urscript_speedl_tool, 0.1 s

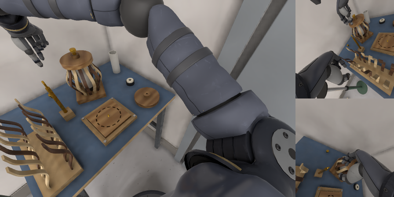R -388 245 413, 2 100 0, -56 1 83, 31, tips 15 24 124, 24 70 125, 6 70 125, -10 40 66, -21 39 60. L -437 259 137, 0 100 0, 33 0 -95, 11, tips 15 -29 124, 15 -65 125, 6 -44 74, -10 -40 66, -22 -39 60. Base. Camera 570, 0 73 68, 100 0 0

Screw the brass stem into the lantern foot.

speedl(in_tool([0.079, 0.014, 0.111, 0.01, 0.07, -0.15]), a=5) # right
rq_move(172) # right
set_thumb([0.000, 0.000, 0.000]) # right
set_index([0.000, 0.000, 0.000]) # right
set_middle([0.000, 0.000, 0.000]) # right
set_ring([0.000, 0.000, 0.000]) # right
set_little([0.000, 0.000, 0.000]) # right
speedl(in_tool([0.000, 0.000, 0.000, 0.00, 0.00, 0.00]), a=5) # left
rq_move(226) # left
set_thumb([0.000, 0.000, 0.000]) # left
set_index([0.000, 0.000, 0.000]) # left
set_middle([0.000, 0.000, 0.000]) # left
set_ring([0.000, 0.000, 0.000]) # left
set_little([0.000, 0.000, 0.000]) # left
set_base([0.000, 0.000, 0.00])
